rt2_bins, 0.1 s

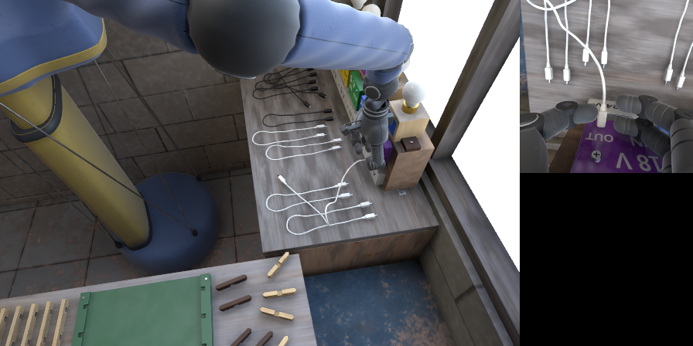R 724 -566 894, 3 -1 -100, 18 98 -1, 20, tips 0 -22 159, 15 21 160, -15 21 160. Camera 296 -1047 1683, 14 57 -81, 93 -36 -10

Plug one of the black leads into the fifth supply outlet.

0 126 143 132 128 128 130 221 128 128 128 128 128 128 128 128 128
